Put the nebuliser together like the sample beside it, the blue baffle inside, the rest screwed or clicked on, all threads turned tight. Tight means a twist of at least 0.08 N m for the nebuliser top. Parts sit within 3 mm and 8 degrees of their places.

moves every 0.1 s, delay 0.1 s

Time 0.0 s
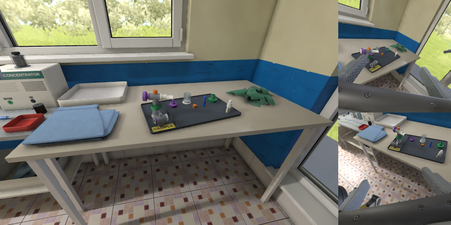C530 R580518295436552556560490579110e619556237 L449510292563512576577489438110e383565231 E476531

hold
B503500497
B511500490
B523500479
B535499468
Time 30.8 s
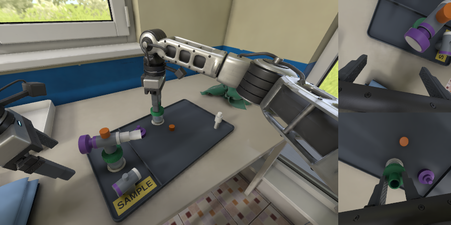C536 R488573357499600500493500400030e549531320 L437570300523594525574500433110e373536238 E485536

R500500500501448501500
R500500500501448500500
R500500500501448500500
R500500500500448500500
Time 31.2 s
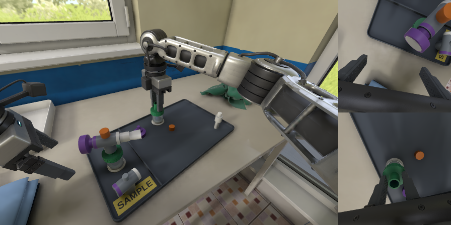C536 R488573356498600500565501424030e550531320 L437570300523594525574500433110e374536238 E485536

R500500500500448500500
R500500500501448500500
R500500500501448500500
R500500500501448500500
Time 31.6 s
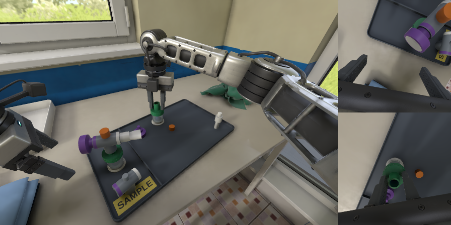C536 R488573356499600500600501490030e550531320 L437570300523594525574500433110e373536238 E485536

R500500500501448500500
R500500500501448500500
R500500500500448500500
R500500500500448500500
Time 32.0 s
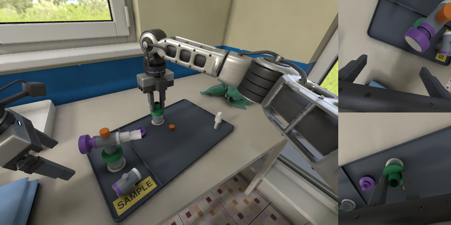C536 R488573356499600500578501563030e550530320 L437570300523594525574500433110e373536238 E485536

R500500500500448500500
R500500500501447501500
R500500500501447501500
R500500500501448500500
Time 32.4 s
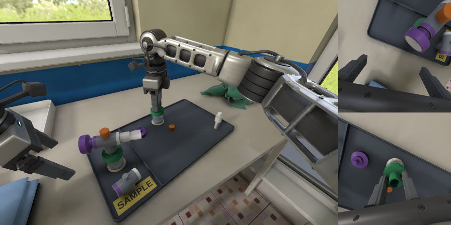C536 R488573356499600500511500599030e550530320 L437570300523594525574500433110e374536238 E485536

R500500500501448499500
R500500500500448500500
R500500500500452500500
R500500500500470500500
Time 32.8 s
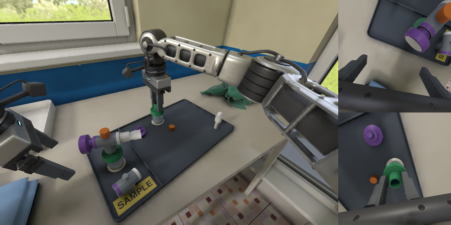C536 R488573356499600500439500579030e550530320 L437570300523594525574500433110e373536238 E485536

R500500500500488500500
R500500500500498500500
hold
hold
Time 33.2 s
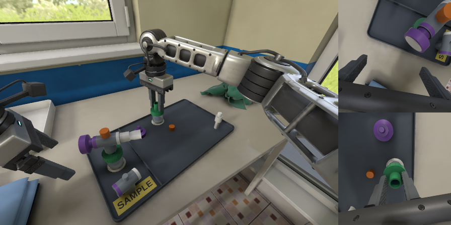C536 R488573356499600500426500567030e550530320 L437570300523594525574500433110e373536238 E485536

R500500500500500500470
hold
hold
hold
hold
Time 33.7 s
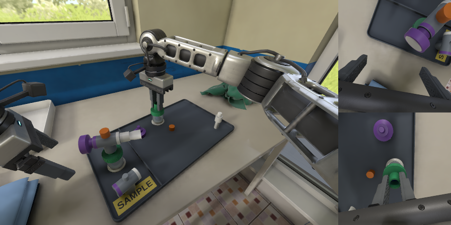C536 R488573356499600500426500567021e550530320 L437570300523594525574500433110e373537238 E485536

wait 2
R500501500
R500503500
R500507500
R500510500500504500500
R500511500500522500500
R500511501499541500500
R500511500499550500500
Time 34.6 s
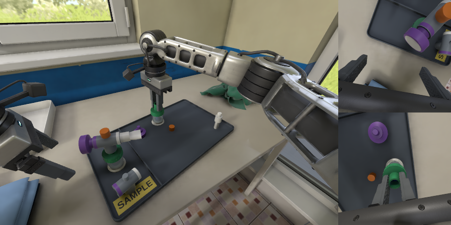C536 R488573357499600500442499581021e550530320 L437570300523594525574500433110e373537238 E485536

R500511500499552500500
R500510500499553500500
R500510500498553500500
R500510500499553500500
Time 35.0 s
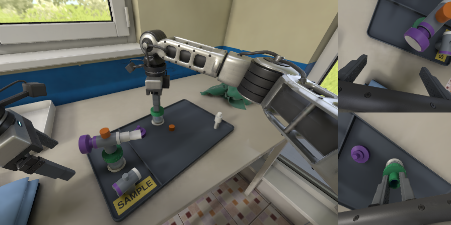C536 R488573357499600500514500599021e550530320 L437570300523594525574500433110e373537238 E485536

R500510500499553500500
R500510500498553500500
R500510500498553500500
R500510500499553500500
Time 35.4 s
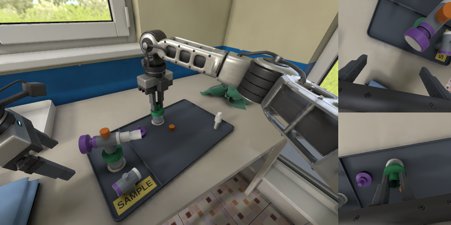C536 R488573357499600500580501561021e549531320 L437570300523594525574500433110e373537238 E485536

R500510499499553500500
R500510500498553501500
R500510500498552501500
R500509500498553500500
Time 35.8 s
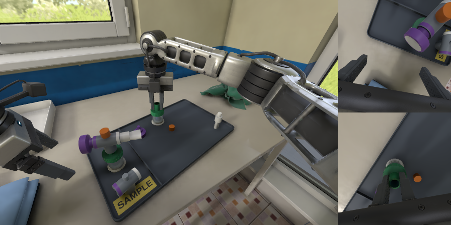C536 R488573357499600500599501488021e550531320 L437570300523594525574500433110e373537238 E485536

R500509500499553500500
R500509500499553501500
R500509500499553501500
R500509500498553501500
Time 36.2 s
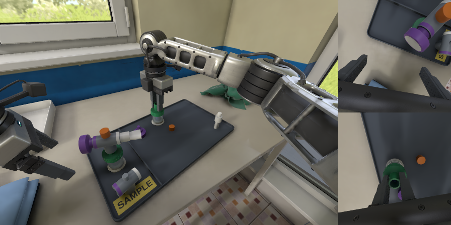C536 R488573357499600501562501422021e550531320 L437570300523594525574500433110e373537238 E485536

R500509500498553501500
R500509500499553500500
R500509500499550500500
R500509500500532500500
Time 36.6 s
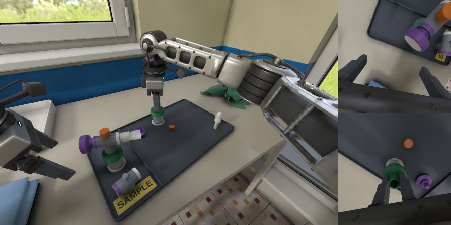C536 R488573357499600500491500400021e550532320 L437570300523594525574500433110e373537238 E485536

hold
R501509500499503499500
hold
hold
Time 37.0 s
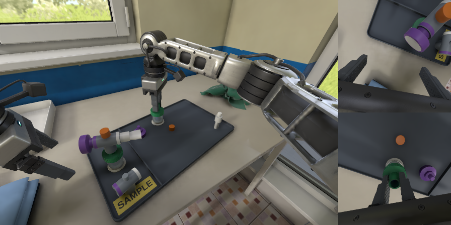C536 R488573357498600501473500404020e550532320 L437570300523594525574500433110e373537238 E485536

R500504500500501500500 L506492496500500500460
R500501500500500500500 L514481490500500500460
R500500500 L527469482500500500460
R500500500500500501516 L538464477500500500478
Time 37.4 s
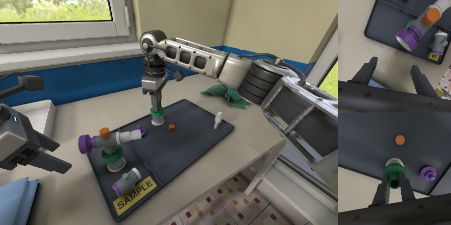C536 R488573356498600501473500404020e550532320 L441564297523594525574500433070e374535239 E485536

L549478479
R500500500500500500500 L555499484
L553520491
R500499500 L545531497
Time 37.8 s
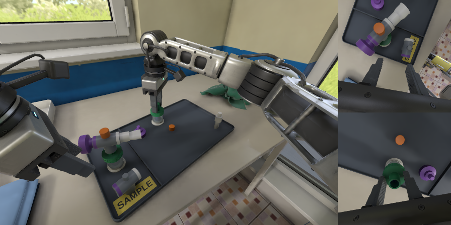C536 R488573356498600501473500404036e550532320 L462558289522594526574501433048e381528255 E485536

R500494500 L529531501
R500486500500499500524 L515524503
R500475499501494502500 L505513503
R499467497502488504500
